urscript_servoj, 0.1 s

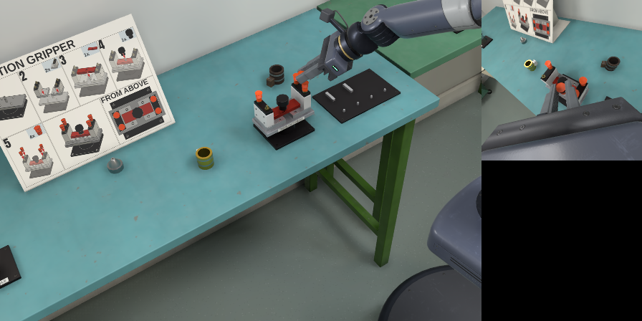R joints -8 21 100 59 26 104, 567 155 180, 60 46 -66, 61 -79 0, 16. Torso joints 471. Base. Camera -203 880 1030, 57 -38 -73, -63 -77 -9
servoj([-0.1392, 0.3740, 1.7391, 1.0251, 0.4495, 1.8099])
rq_move(218)
set_torso([0.471])
set_base([0.000, 0.000, 0.0000])

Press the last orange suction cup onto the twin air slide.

servoj([-0.2351, 0.4223, 1.6596, 0.9526, 0.4185, 1.9247])
rq_move(255)
